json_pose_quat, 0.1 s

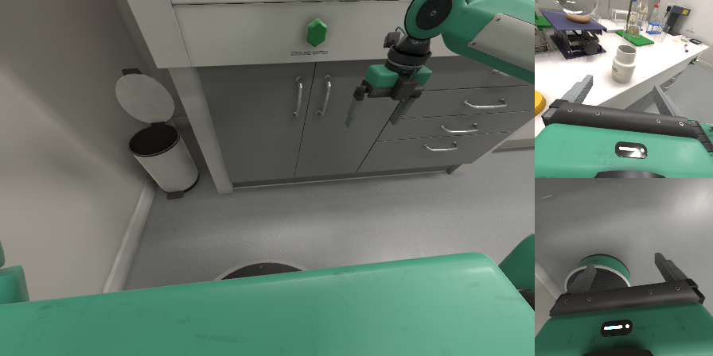R 489 -312 679, 0 0 -100, 0 -100 0, 110. L 640 -208 981, 71 -66 -26, -68 -74 1, 110. Camera 128 -9 949, 60 -6 -79, -10 -100 0
{"right": {"position": [0.489, -0.312, 0.679], "rotation": [0.000, -1.000, 0.000, 0.001], "gripper": 0.110}, "left": {"position": [0.640, -0.208, 0.981], "rotation": [0.225, 0.741, -0.286, 0.564], "gripper": 0.110}}

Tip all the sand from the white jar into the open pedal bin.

{"done": true}
